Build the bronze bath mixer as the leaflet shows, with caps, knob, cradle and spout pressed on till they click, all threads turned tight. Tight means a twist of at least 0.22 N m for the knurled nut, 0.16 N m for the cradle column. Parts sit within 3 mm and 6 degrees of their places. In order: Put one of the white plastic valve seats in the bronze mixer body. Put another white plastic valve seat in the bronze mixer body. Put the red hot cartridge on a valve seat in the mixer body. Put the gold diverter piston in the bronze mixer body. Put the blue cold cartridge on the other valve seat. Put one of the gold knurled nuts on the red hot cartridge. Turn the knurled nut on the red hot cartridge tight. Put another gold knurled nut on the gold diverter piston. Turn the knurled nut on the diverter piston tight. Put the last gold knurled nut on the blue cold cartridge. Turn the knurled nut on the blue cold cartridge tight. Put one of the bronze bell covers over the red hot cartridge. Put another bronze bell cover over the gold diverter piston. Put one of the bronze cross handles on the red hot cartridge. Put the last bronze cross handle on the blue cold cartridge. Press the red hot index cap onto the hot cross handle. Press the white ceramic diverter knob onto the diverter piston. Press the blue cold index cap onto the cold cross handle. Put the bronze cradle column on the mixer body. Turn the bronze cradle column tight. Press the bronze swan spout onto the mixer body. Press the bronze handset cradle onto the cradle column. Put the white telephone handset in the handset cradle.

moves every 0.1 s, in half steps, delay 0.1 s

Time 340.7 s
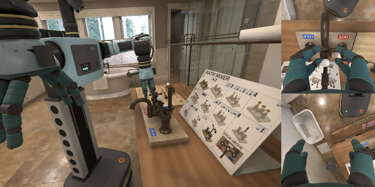C521 R453529304500600500529500596112t519434631i519566631m481566631r481434631e384506304 L509556401508600502488499599038t518527631i519473631m481473631r481527631e505496476

L550476559499500502500t500508500i500492500m500492500r500508500
L547482564t500506500
L546490568499500502500t500508500i500491500m500491500r500509500
L543496570t500506500e496500561
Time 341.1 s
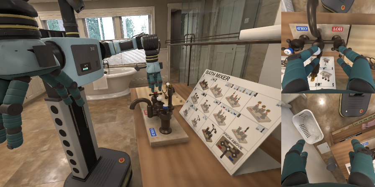C521 R453529304500600500530500596112t519434631i519566631m481566631r481434631e384506304 L518553411507600502488499599053t518535631i519466631m481466631r481534631e505495487

L541502571499500502500t500508500i500491500m500491500r500509500e493498556
L537506572r500506500
L534512573499500502500t500508500i500491500m500491500r500508500
L532516575499500502500i500494500r500506500
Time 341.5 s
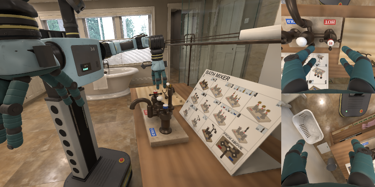C521 R453529304500600500530500596112t519434631i519566631m481566631r481434631e384507304 L524554423505600501488500599069t518543631i519457631m481457631r481542631e503496497

L532520575t500508500i500491500m500491500r500509500
L530524574501500502500i500494500
L528526574501500502500t500508500i500491500m500491500r500509500
L526530571499500502500i500494500m500494500
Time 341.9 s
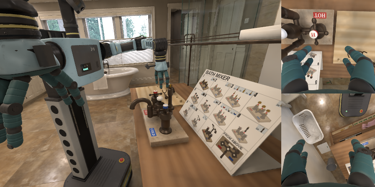C521 R453529304500600500530500596112t519434631i519566631m481566631r481434631e384507304 L530558436504600501488499599086t518551631i519449631m481449631r481551631e501499507

L525530571499500502500t500508500i500491500m500492500r500509500e481510547
L525534571499500502500i500494500m500494500
L525534571499500502500t500505500i500494500m500494500r500505500
L525536571499500502500i500497500m500497500
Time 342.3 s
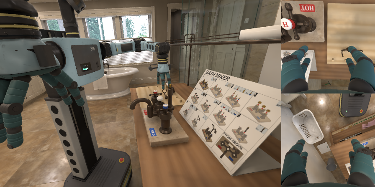C521 R453529304500600500529500596112t519434631i519566631m481566631r481434631e384507304 L534564448502600500488500599102t518559631i519441631m481441631r481559631e497501515

L523534570499500502500r500501500
L523534570
L523534570499500502500
L522534572
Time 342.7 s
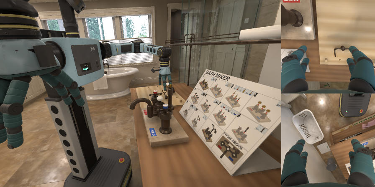C521 R453529304500600500530500596112t519434631i519566631m481566631r481434631e384507304 L539570460501600500488500599105t518560631i519439631m481440631r481560631e494504522

L522534572
L522532572
L519530567502500501500e484506521
L516524558e488502515
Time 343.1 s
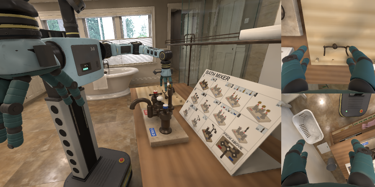C521 R453529304500600500530500596112t519434631i519566631m481566631r481434631e384507304 L543576472500600500488500599105t518560631i519439631m481440631r481560631e490506526

L512518540e491500510
L506508522500500500500
hold
hold
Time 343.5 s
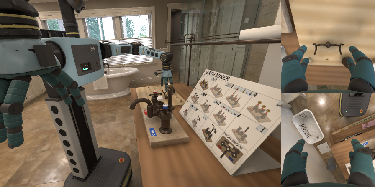C521 R453529304500600500530500596112t519434631i519566631m481566631r481434631e384506304 L545578477500600500488500599105t518560631i519439631m481440631r481560631e489506528

hold
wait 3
L498508501
L496520501
L496532501
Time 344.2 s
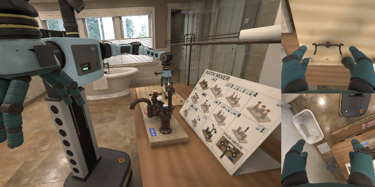C521 R453529304500600500530500596112t519434631i519566631m481566631r481434631e384506304 L544579477500600500488500599105t518560631i519439631m481440631r481560631e489506528

L496540499
L498538499
L498532499
L499518502
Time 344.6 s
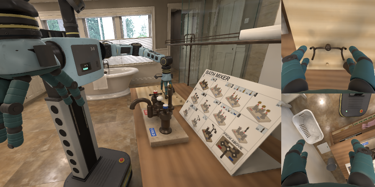C521 R453529304500600500530500596112t519434631i519566631m481566631r481434631e384506304 L544586477500600500488500599105t518560631i519439631m481440631r481560631e490509526

hold
hold
Lt500495500i500506500m500506500r500495500
Lt500490500i500511500r500490500
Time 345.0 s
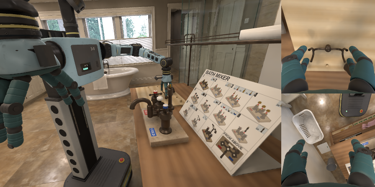C521 R453529304500600500530500596112t519434631i519566631m481566631r481434631e384506304 L544587477500600500488500599103t518559631i519440631m481440631r481560631e490509526

hold
Lt500496500i500504500m500505500r500496500
Li500506502m500507502r500497501
Lt500492501i500516502m500517502r500487502
Lt500485502i500526502m500526502r500476502
Lt500483501i500527501m500526501r500474501
hold
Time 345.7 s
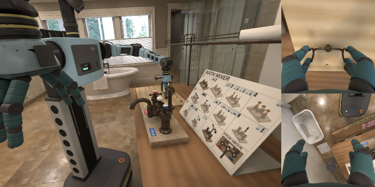C521 R453529304500600500530500596112t519434631i519566631m481566631r481434631e384506304 L544587477500600500488500599090t518553631i519447632m481447631r481553632e490509526

hold
L498482501
L497464497
L494440476
L491424450
Re502498499 L487412416e528470466
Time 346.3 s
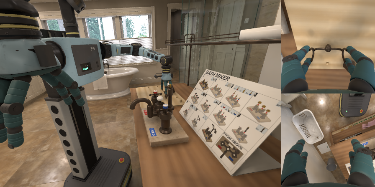C521 R453528304500600500530500596112t519434631i519566631m481566631r481434631e384506304 L544580475500600500488500599090t518553631i519447632m481447631r481553632e490507526

L485406394e536468450
L483404379e543460433
L479404376
L478406374
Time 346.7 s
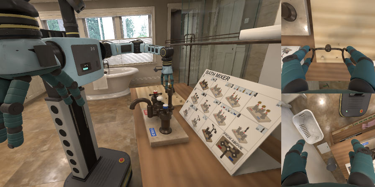C521 R453529304500600500530500596112t519434631i519566631m481566631r481434631e384507304 L542564457500600500488500599090t518553631i519447632m481447631r481553632e497500516

L478408374
L480408373
L480410373
L483410371e518460385
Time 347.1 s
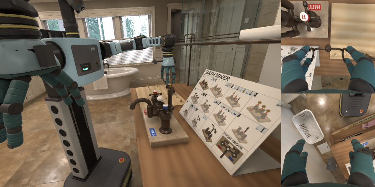C521 R453529304500600500530500596112t519434631i519566631m481566631r481434631e384507304 L538548435500600500488500599090t518553631i519447632m481447631r481553632e503494500

L485416372e507456380
L485428370
L484444376
L484464398
